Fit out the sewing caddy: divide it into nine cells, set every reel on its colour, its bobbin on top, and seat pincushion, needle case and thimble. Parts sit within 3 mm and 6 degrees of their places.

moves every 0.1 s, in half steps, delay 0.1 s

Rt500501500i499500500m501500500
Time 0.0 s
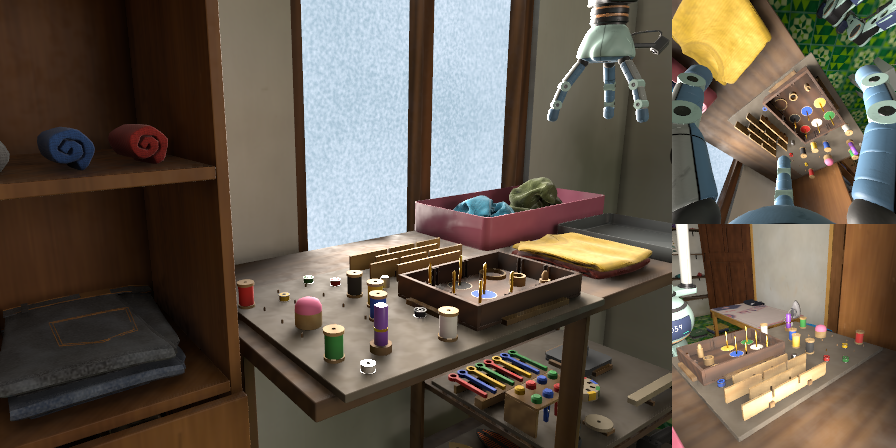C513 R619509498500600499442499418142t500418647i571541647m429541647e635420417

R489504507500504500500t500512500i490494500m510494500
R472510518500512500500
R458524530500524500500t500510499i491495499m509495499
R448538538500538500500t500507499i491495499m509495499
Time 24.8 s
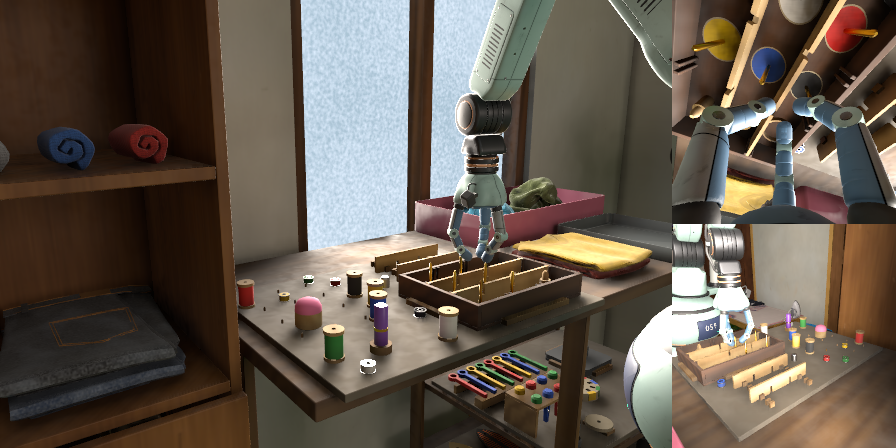C513 R565568491501600498446502584021t500481647i516510647m484510647e583435443

R439484582502498501500
R432526590
R439550580502498501500
R458556556
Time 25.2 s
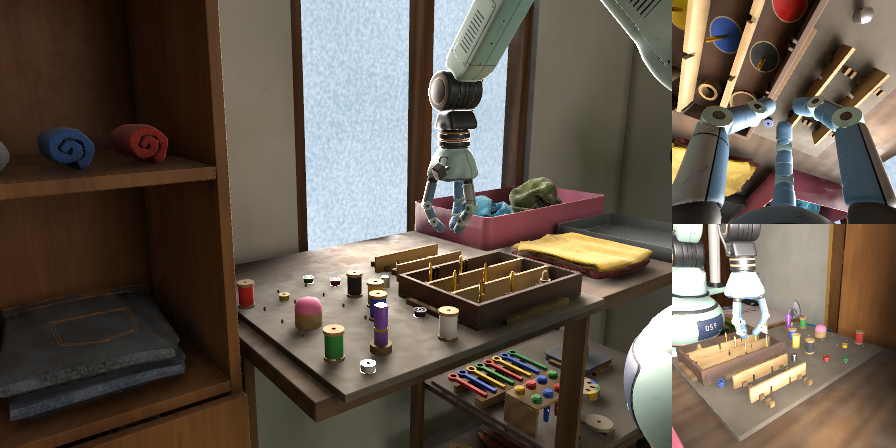C513 R553562506501600499445501584021t500481647i516510647m484509647e580440448

R477550533
R490530513
R496512502
hold
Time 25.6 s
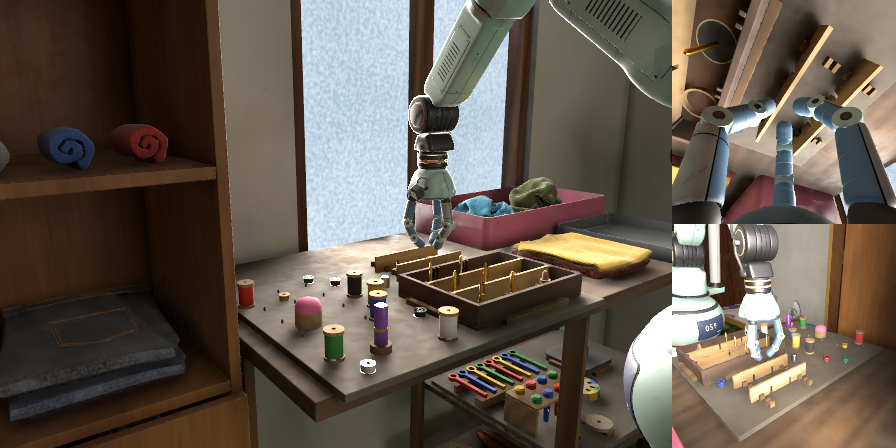C513 R547571515500600500445501583021t500481647i516510647m484509647e575450457

hold
R502512501t500498500i502501500m498501500
R501526503
R499532502
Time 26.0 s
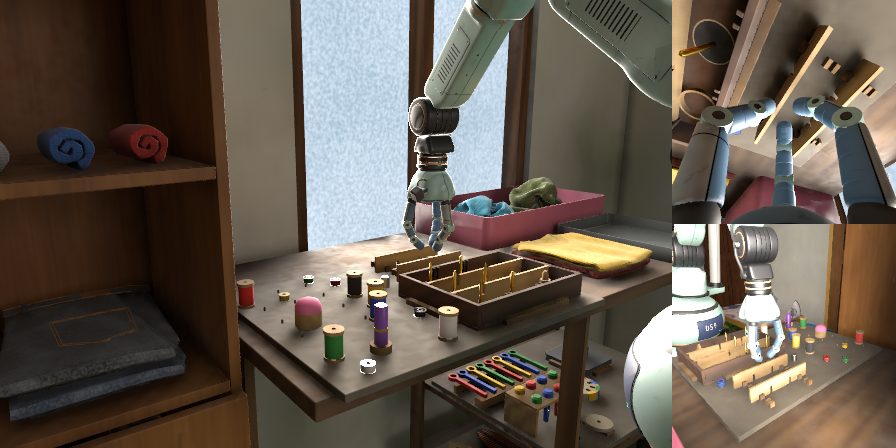C513 R547573515500600500445500583022t500481647i516510647m484510647e575451457

R497530501
R500522500
R500512500
hold
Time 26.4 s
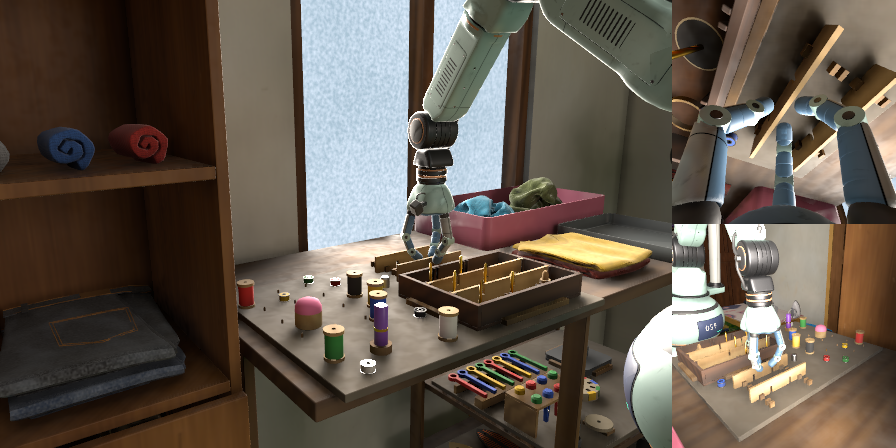C513 R547579515500600500445500583025t500479647i518511647m482510647e573454460

hold
hold
Rt500505500i495497500m504497500
hold
Rt500505500i495497500m505497500
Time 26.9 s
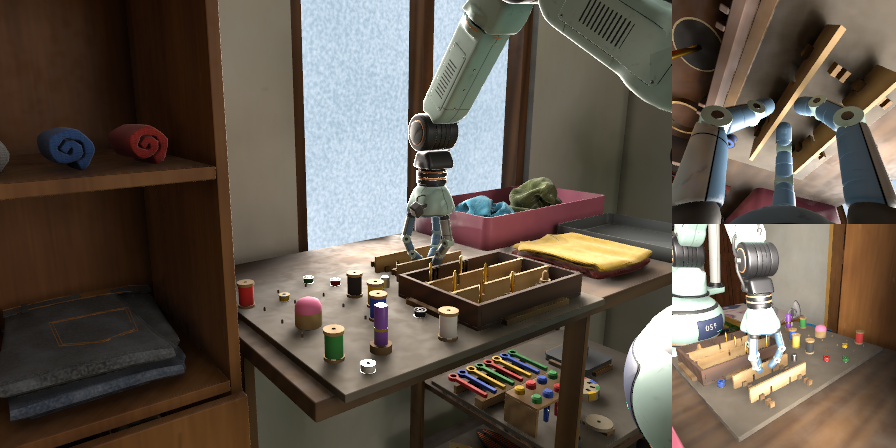C513 R547579515500600500445500583021t500482647i516510647m484509647e573455460

Rt500505500i495497500m505497500
Rt500505500i495497500m505497500
Rt500505500i495497500m505497500
Rt500501500i495497500m505497500
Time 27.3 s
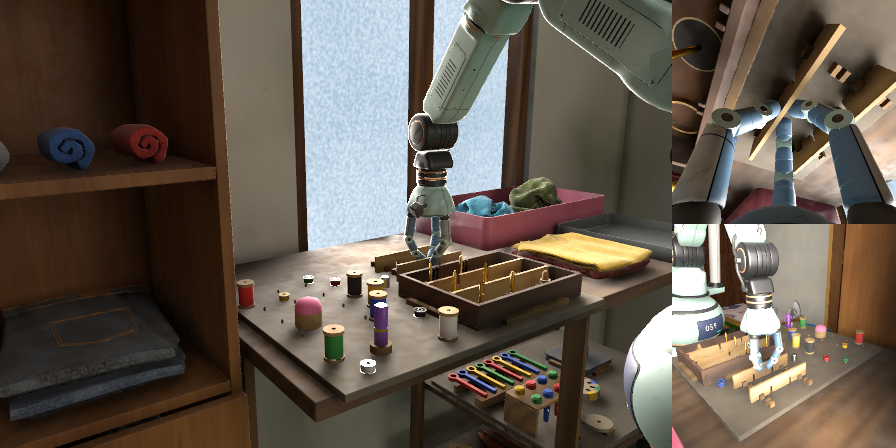C513 R547579515500600500445500583009t500487647i511506647m489506647e573455460

Rt500500499i499499499m506497499
Rm506496499
Rt500512494i487492492m512492492
Rt500522488i476485482m522486481
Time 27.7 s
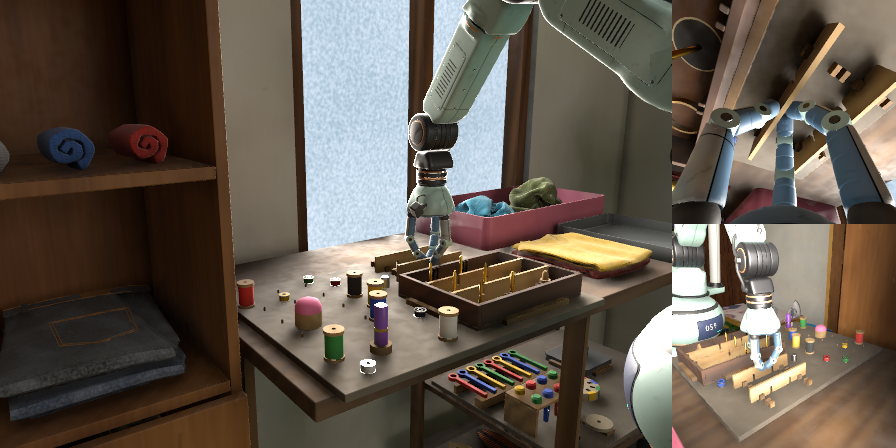C513 R547579515500600500445500583005t500486647i509505647m494505648e573455460

Rt500528483i469481473m529482472
R501486498502498501500i471482474
R501460498502494501500
R505436489500476500500
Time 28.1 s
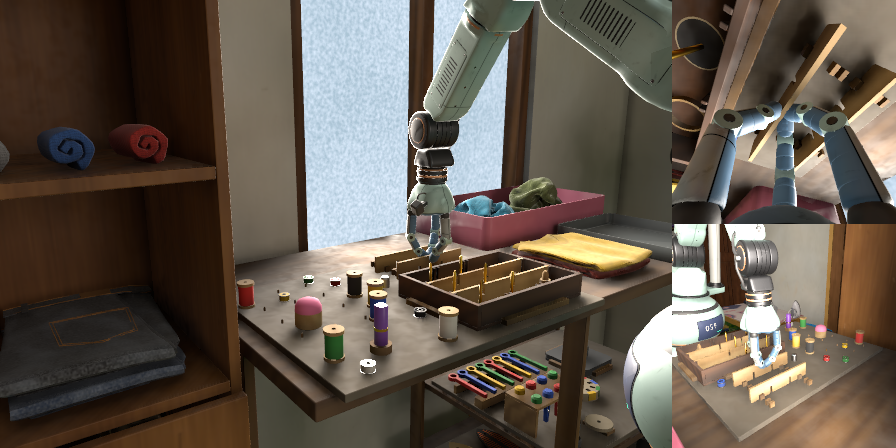C513 R547577515500600501443499583000t500490646i505504645m495504646e573454459

R508422472500450500500
R511428455500430500500
R515448441499424497500
R517470435499424497500
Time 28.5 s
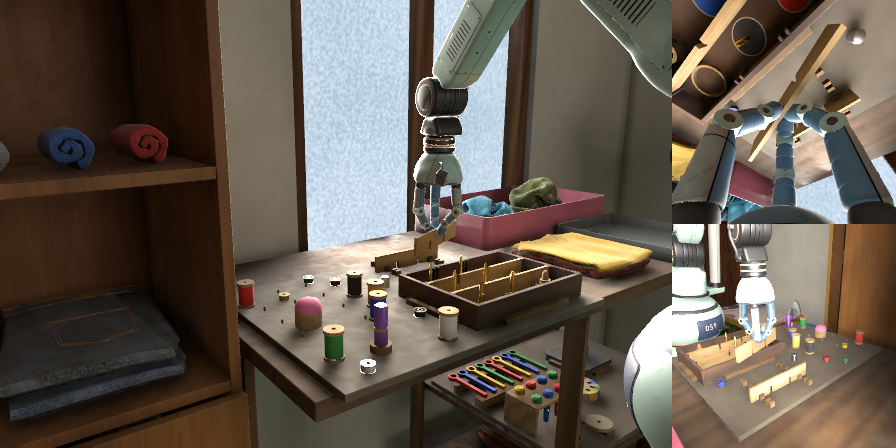C513 R549561505499600501412499547000t500490646i505504645m495504646e579440447

R516486432500424500500
R517496431500424500500t500522485m528485474
R518500429499424497500t500501502i499500502m501500501
R514504440499438497500
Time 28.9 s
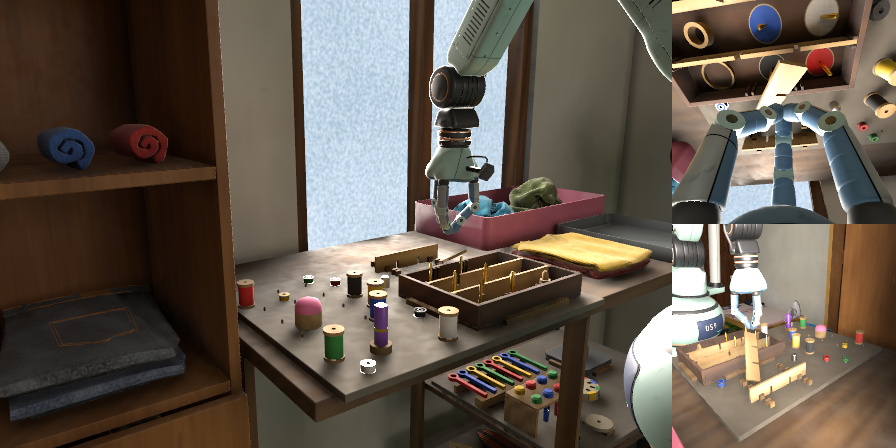C513 R553559492499600501400499498000t500493645i505502645m495502645e581434440

R506504471500470500500t500502501
Rt500506497i492496496m508495496
R501500503498500499500t500517490i479488485m521488485
Rm521488485
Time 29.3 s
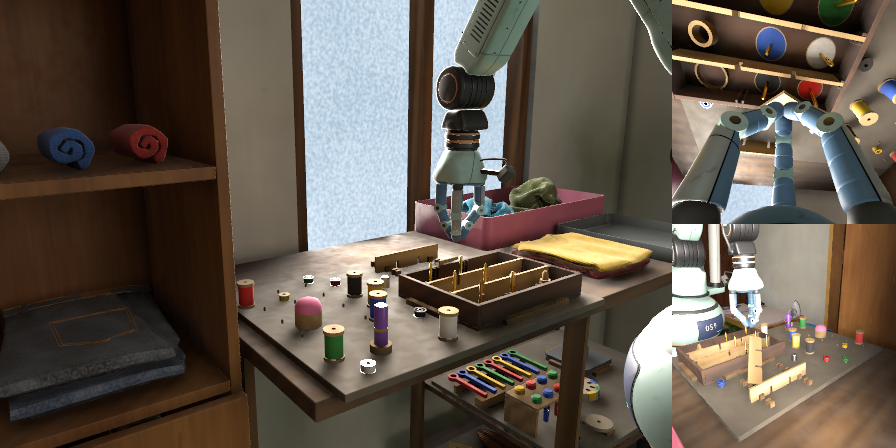C513 R554560486499600501403499477000t500492647i506503647m494503647e582431436

Rt500509495i488493492m513493492
R501500503t500505497i493496495m508496495
R499504509496502502500t500493499i504502498m497502498
R498508518493506503500t500481500i520511500m480511500
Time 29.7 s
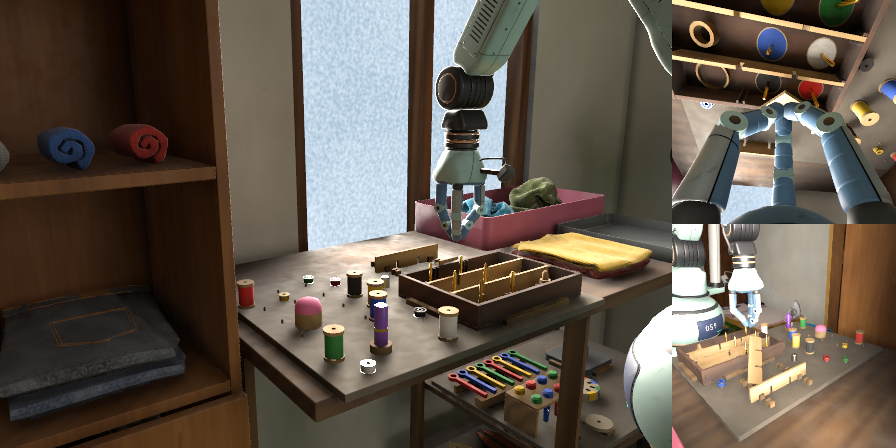C513 R554560487499600500403499477000t500492647i506503647m494503647e582432436

R500512526492508505500t500472500i524514500m473515500
R500514533489510507500t500475501i524514501m476514501
R500516538488512509500t500486500
R499516539488512509500
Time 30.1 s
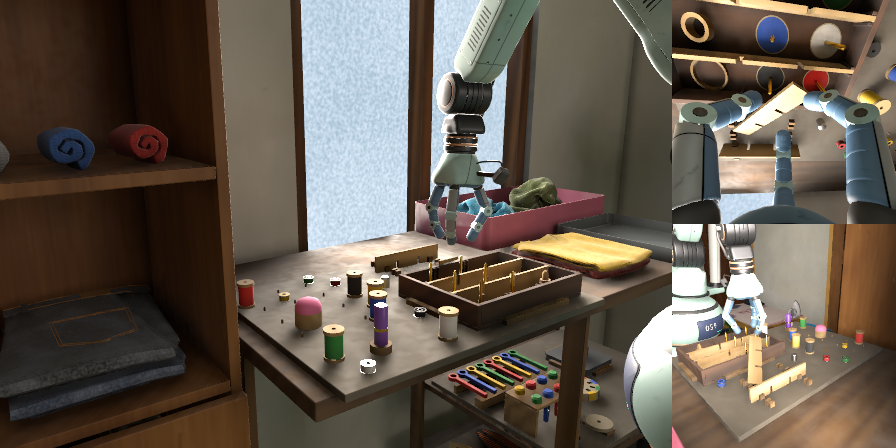C513 R554562493495600492401493484054t500464647i529517647m470517647e582435443

R499518544486512508500
R499520547485514509500i500501500m500501500
R499520547485514509500i499500500
R500518545485514509500
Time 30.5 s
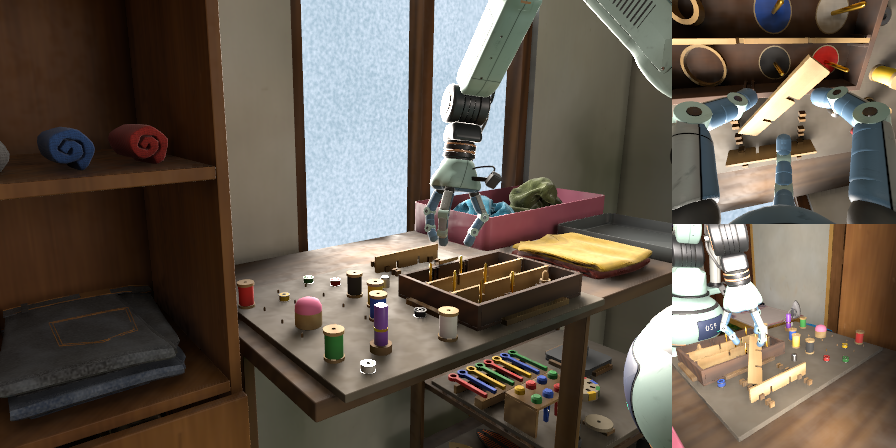C513 R553566502487598482401486495061t500462647i534519647m466519647e582443453

R500518542486514508500
R499518539488512509500
R499516535489512507500
R500514531490510505500
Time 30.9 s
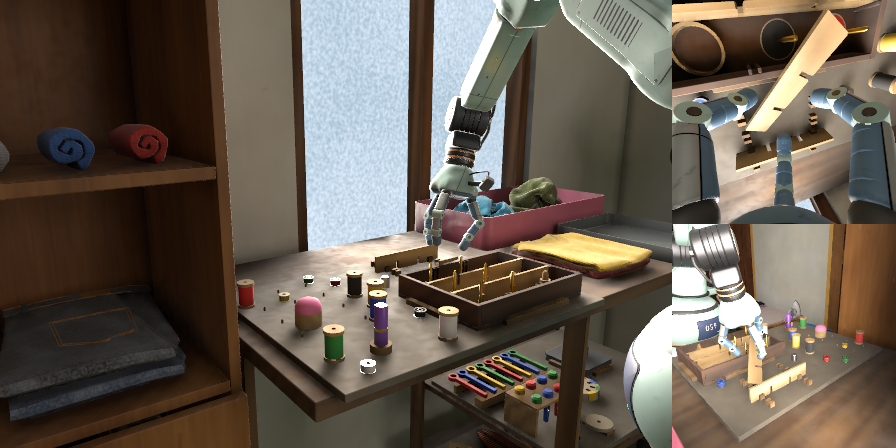C513 R553570511479594473402480507061t500461647i533519647m467520647e583453464

R500512526492508505500
R500508519495506504500
R500504507498502503500
hold
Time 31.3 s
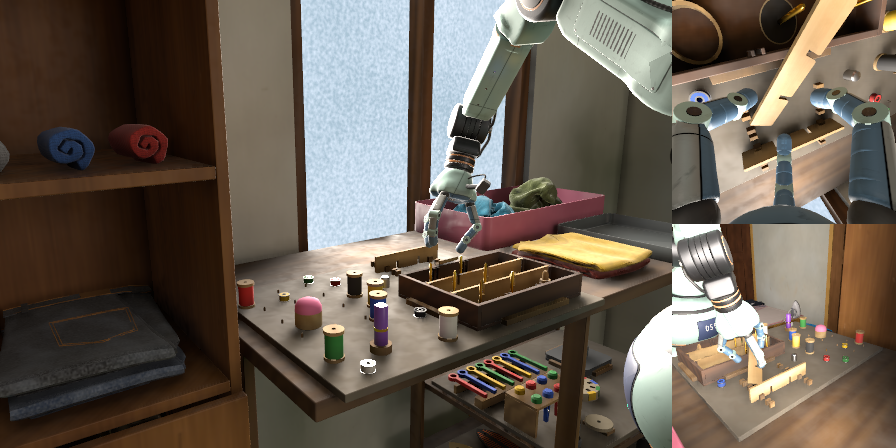C513 R553572516474592469404477513061t500461647i533519647m467520647e585459469

hold
hold
R495510497498500499500
R490522494
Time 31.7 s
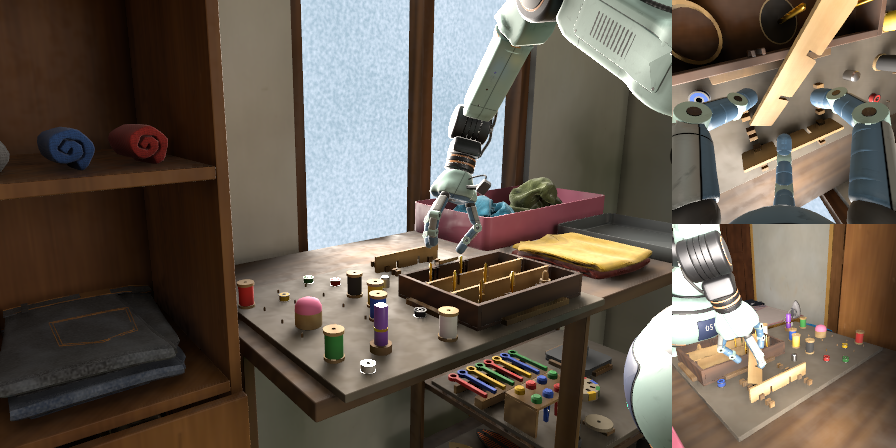C513 R552572516474592469404477513061t500461647i533519647m467520647e585460470

R488530493497500501500
R490530489
R492526490
R494522491
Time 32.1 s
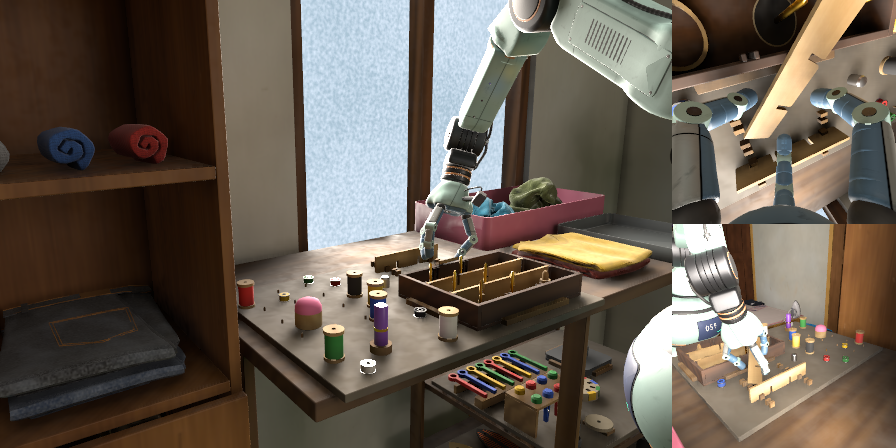C513 R550578514474591468404477514061t500461647i533519647m467520647e583463471

R496514495
R498508499
hold
hold
